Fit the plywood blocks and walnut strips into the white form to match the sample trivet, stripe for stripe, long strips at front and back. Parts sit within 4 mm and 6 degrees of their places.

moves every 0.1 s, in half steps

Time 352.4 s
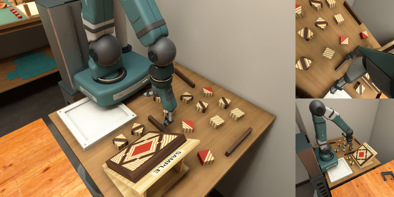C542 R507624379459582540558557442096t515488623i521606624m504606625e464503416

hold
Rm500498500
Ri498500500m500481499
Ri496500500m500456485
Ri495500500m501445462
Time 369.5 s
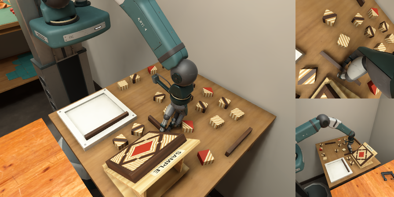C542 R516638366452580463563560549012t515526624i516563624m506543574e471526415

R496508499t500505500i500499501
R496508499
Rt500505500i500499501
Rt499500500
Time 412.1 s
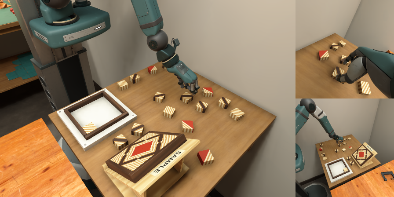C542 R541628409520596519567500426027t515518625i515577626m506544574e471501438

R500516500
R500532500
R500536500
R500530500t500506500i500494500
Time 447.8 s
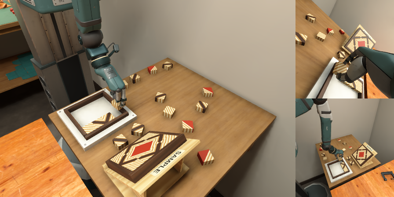C542 R472623388499600500558501418021t515522624i515571625m507545564e455483406

R465508501500508500500
R473506501
R488502500
hold
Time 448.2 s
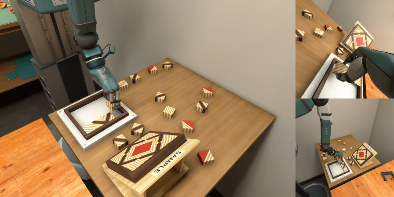C542 R468625388500600500555501416021t515522624i515571625m507545564e453484403

hold
R498510500504504499500
R498518500507510497500
R500520500
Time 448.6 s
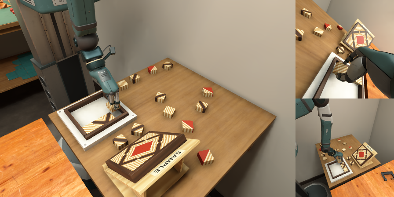C542 R467627388500600503552502415021t515522624i515571625m507545564e453486403

R500514500502502500500
R496508497
R493504494
R495506497
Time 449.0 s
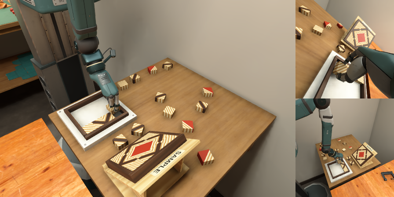C542 R467629388500600504551503414021t515522624i515571625m507545564e453488402

R498512500
R502516500
R502520500t501506499i500495499
R500518500t500502500i500498500
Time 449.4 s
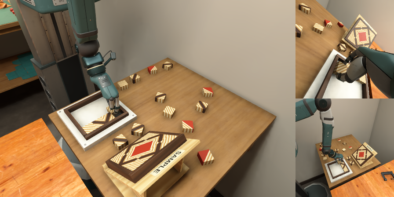C542 R467632388500600504551503414021t516521625i515571625m507545564e454491401

R500512500498500498500t500499500i500501500
R497504504486500491500t499497500i500503500
R495498505473500484500t500496500i500504500
R495494505467498483500
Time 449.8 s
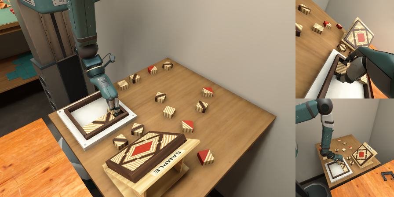C542 R467633388506600494551492414025t515519625i515574625m507545564e455497399

R500494502468494485500t500498500m500499503
R509496494475492493500m500499506
R518500483484492497500m500499507
R519500479492496498500m500500505
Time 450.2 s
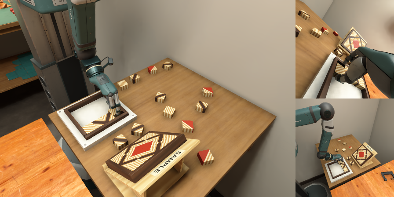C542 R469633386513596477554474420027t516517625i515575625m507543570e456504398

R516500483
R510500490
Rm500500501
Rt500502500
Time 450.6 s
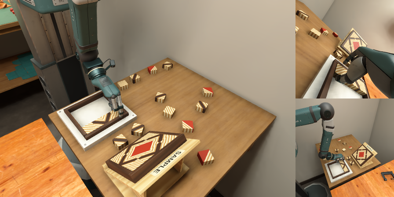C542 R471633384514596476554473421029t515516625i515575625m507544573e457504399

R500500498
hold
Rt500503499
R498498502
R495498505
R496488507t500503500
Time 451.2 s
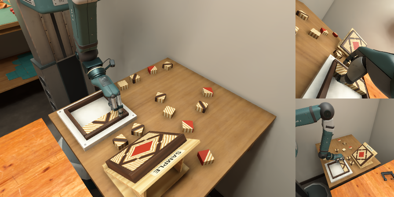C542 R470632384514596476554472421027t515517624i515575625m507544573e457504399

R503470507
R525460505504494501500t500500501i500501500
R560464506505486503500t500499500m500500501
R590472510507482504500
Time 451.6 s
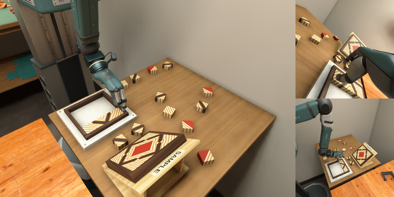C542 R476626385514597479558474423026t515518624i515576625m507544573e459495403

R608480512509480504500t500499500
R614488513511480504500
R617492516511480504500
R617496516511482506500
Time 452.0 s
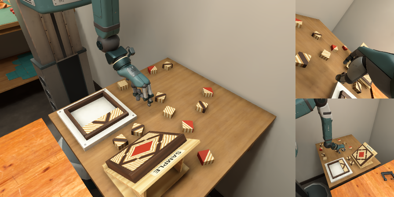C542 R499623388513598488570482431027t515517624i515576625m506544574e468488413

R619498517509482506500
R619500517509484506500
R617504518509486506500
R617506516509488506500
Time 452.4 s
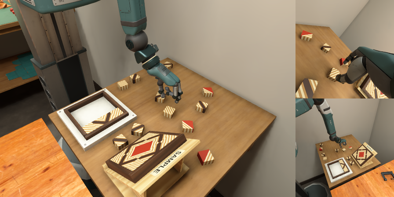C542 R523623391509599496578490439027t515517624i515576625m506544574e475489422

R617510516509488506500
R609512516507490506500
R597514516507492506500
R579514512505494505500
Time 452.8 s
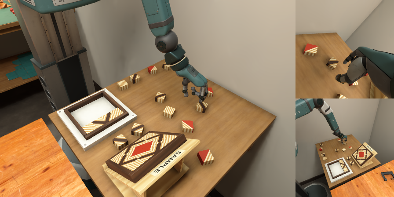C542 R544625394505600502583497444027t515517624i515576625m506544574e482496427

R558514508504494503500
R536512505
R516506503
hold
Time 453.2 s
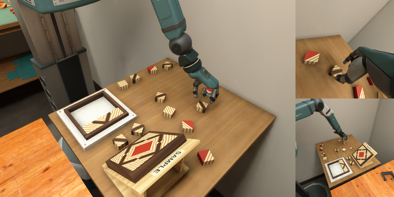C542 R555628396502600504584500446027t515517624i515576625m506544574e484502429

R500500500500500500500
R498500500
hold
hold
R500516500
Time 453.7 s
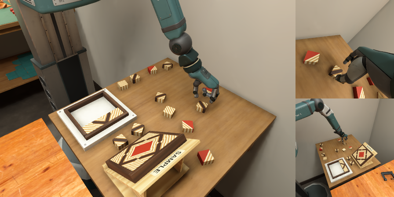C542 R554628396502600504584500446027t515517624i515576625m506544574e484502429

R500532500
R500538500
R500530500t500505500i500495500
R500522500
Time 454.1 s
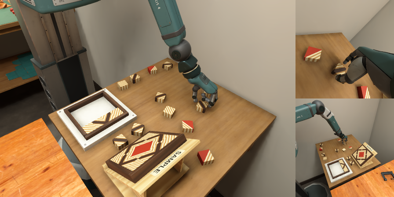C542 R555635396502600505584501446026t515518624i515575625m506544574e485508429

R500516500t500505500i500495500
Rt500504500i500495500
Rt500501500i500499500
Rt500505499i500495499m500500499
Rt501507499i501494499m500500497
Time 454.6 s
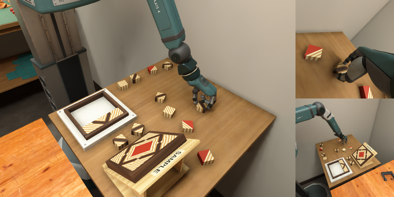C542 R555637396502600504584500446020t515522625i515571625m507544573e485510428

R500502500498498500500t501508499i501492499
R500502502493488505500m500500497
R502502502486478507500t500507499m500500497
R502502502484472509500m500500497
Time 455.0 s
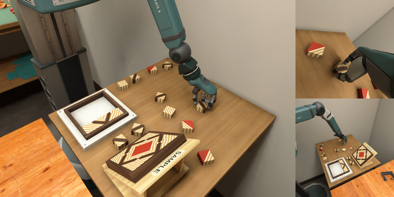C542 R555637396500600499589500453020t516522625i515571626m507544570e485510429

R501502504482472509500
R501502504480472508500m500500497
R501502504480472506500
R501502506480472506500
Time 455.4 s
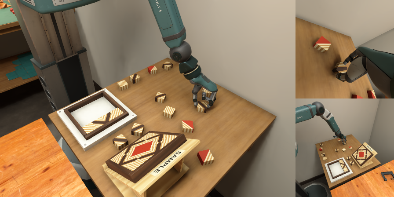C542 R555637396496599483597500475020t516522625i515571626m507544566e486510430

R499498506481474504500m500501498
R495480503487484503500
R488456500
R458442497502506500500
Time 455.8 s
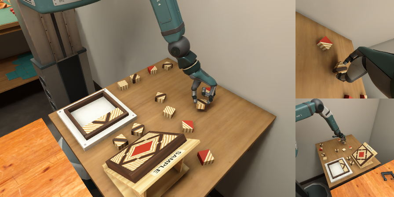C542 R553631396496597476599500484020t515522625i515571626m507545564e486505431

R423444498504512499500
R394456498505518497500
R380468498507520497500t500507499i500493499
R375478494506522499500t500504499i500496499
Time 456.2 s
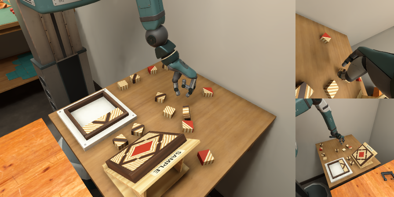C542 R531622397495598480596499472009t515529624i516563625m507545564e480489428

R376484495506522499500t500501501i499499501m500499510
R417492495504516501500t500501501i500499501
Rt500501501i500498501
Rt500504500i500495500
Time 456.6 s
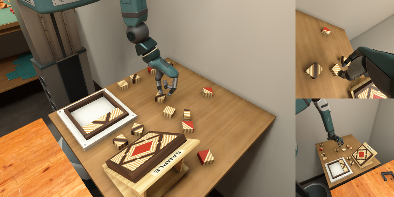C542 R517621396494598483593499464007t515531624i516562626m507543574e474483425

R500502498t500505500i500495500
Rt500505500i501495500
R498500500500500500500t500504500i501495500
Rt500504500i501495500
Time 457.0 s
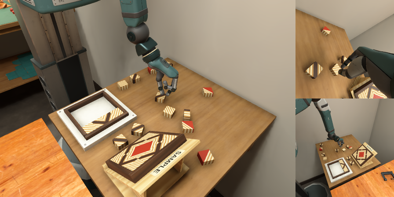C542 R517621396494598483593500464000t516536624i516556626m507544574e474483424

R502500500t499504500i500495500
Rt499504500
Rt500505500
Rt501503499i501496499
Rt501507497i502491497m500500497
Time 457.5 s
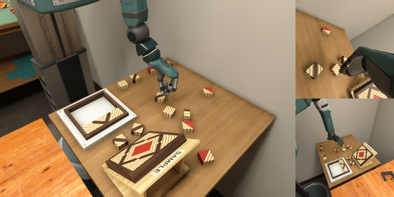C542 R517621396494598483593500464000t515540625i516553626m507544574e474483424

R502500498t500504498i501494498
R512502492493496494500t500499500i500501500
R526506483486492491500t500487501i498514502m500500501
R543510472477488485500t500479500i498523500m500500503
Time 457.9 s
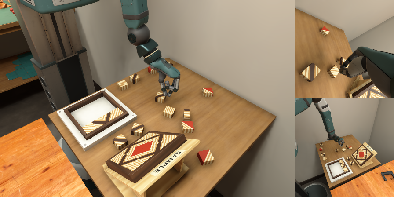C542 R520621394497597478594495466000t515537625i517554626m507544572e475485424

R557512463469486481500t500480500i498522499
R560514459468486479500
R557516461467486481500
R545518471473490484500i500502500
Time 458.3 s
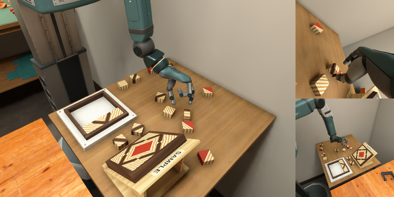C542 R532624385513589457595476479026t515518625i515576625m507544574e479497422

R533518480480494488500
R517512489489496494500
hold
R500500500
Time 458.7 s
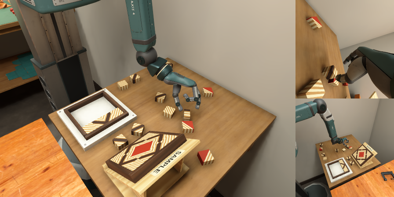C542 R537626382519584450594469485028t515517625i515576625m507544574e480504422

hold
hold
R500510500
R500522500
R500528500502502500500
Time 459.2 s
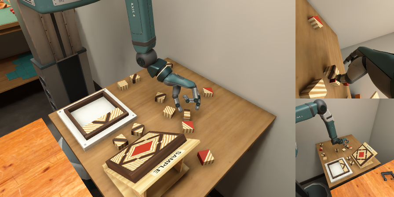C542 R537628382520584450594469485028t515517625i515576625m507544574e480506422

R500524500
R504512499
R509502498500500498500
R515494497
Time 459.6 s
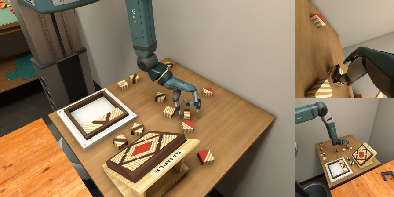C542 R538632382520585451594469484028t515517625i515576625m507544574e481509421

R519490498
R523488497502500500500
R523490497502500500500
R521494496502500500500
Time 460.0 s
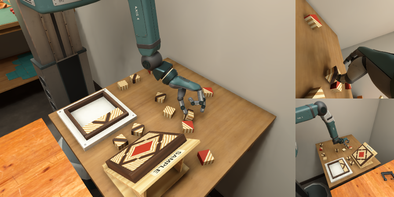C542 R542630381520585452594469484028t515517625i515576625m507544574e481508422

R519498498
R511498498
R504498501500500500500
R500498500
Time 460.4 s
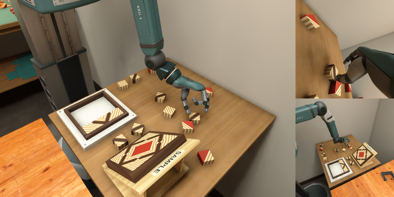C542 R545629381520586453594469484028t515517625i515576625m507544574e482508423

hold
hold
R500490500505500507500
R498482500509500516500
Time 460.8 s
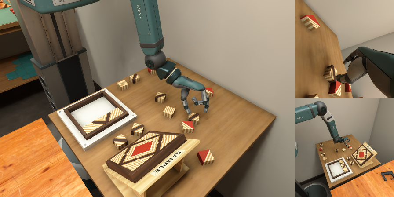C542 R545629381519587454594471484028t515517625i515576625m507544574e481507423

R498486498515498526500
R496496497519498535500
R498502498518498532500
R498504500515498526500
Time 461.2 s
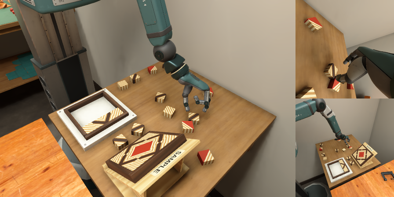C542 R543628381500593464598493483028t515517625i515576625m507544574e480501423

hold
R500500500503500505500
hold
hold
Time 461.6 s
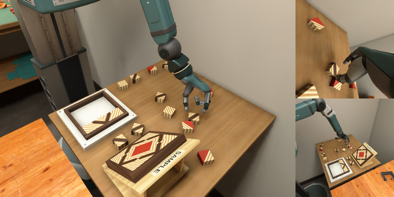C542 R543628381494594468599500483028t515517625i515576625m507544574e480501423

R500518500
R500534500
R500536500
R500530500t500506500i500495500
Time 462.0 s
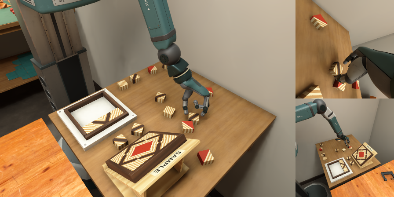C542 R543633381494594468599500483028t515517625i515576625m507544574e481505423

R500522500
R500516500t500506500i500495500
Rt500505500i500495500
R500504500t500502500i500498500
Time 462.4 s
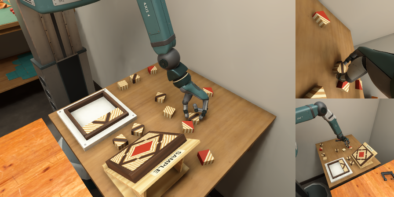C542 R543637381494594468599500483021t515522625i515572626m507544574e482509422

Rt501506499i501494499m500500498
Rt501507498m500500497
R500496500t501509498i501492498m500500497
R498478502i501492499m500500497
R490458500500502500500m500500497
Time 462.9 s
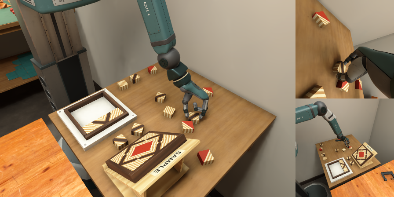C542 R543635381494594468599500483020t515523624i515571625m507544571e481507423

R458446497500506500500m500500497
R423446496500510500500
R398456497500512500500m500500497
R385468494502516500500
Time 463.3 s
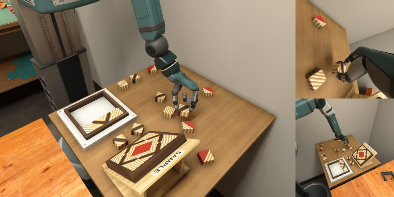C542 R532626381493594468598500479020t515523624i515571626m507544568e476493421

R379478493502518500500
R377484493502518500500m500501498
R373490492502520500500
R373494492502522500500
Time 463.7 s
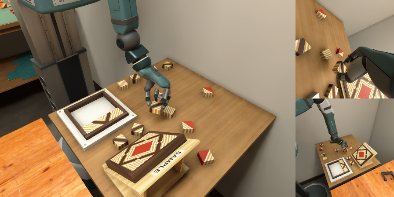C542 R504621380489595470594500465020t515523624i515571626m507545565e467484415

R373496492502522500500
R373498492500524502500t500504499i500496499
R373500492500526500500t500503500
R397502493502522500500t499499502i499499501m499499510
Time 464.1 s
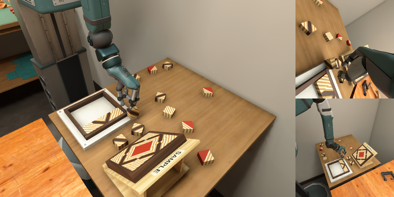C542 R481620379485595473587500451008t516531623i516563624m507545565e457481408

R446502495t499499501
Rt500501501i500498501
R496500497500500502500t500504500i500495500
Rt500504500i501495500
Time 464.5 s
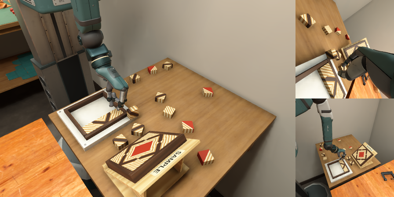C542 R471621379483595475583500445005t515532624i516561626m506544574e454481405

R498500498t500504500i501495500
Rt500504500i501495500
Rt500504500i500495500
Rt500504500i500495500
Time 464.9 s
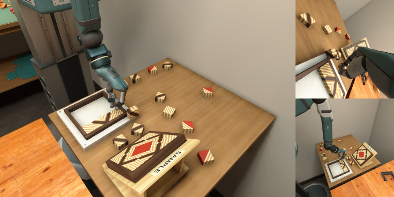C542 R471621379483595475583500445000t515537624i516555626m506544574e454481405

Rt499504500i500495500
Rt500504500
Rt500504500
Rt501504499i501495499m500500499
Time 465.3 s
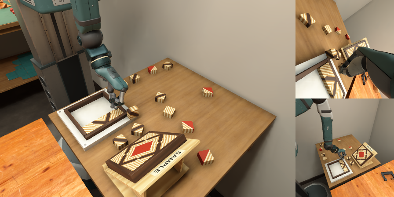C542 R471621379483595475583500445000t515540625i517551626m506544574e454481405

Rt501505499m500500497
hold
R504500501502502498500
R518498504508512489500t500499499i500501500
R533498507516524481500t500490500i499511501m500500502
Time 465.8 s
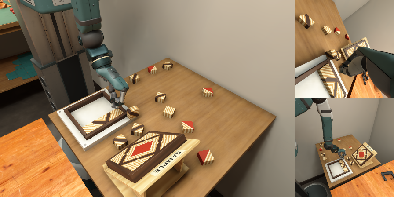C542 R472621379484596478581500442000t515540625i517552626m506544572e454481406

R549498510526536475500t500485500i498520501
R555500511528540471500t500487500i499515500m500500502
R549504512526536475500i499508499
R537506510520528482500
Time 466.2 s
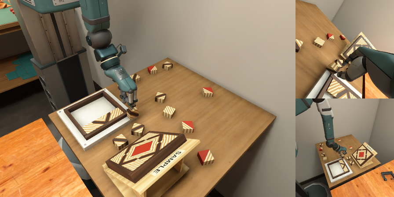C542 R483621382500600498563499422015t515526625i516568626m506544574e458481409

R520504504510516490500
hold
Ri500501500
hold
R500502502
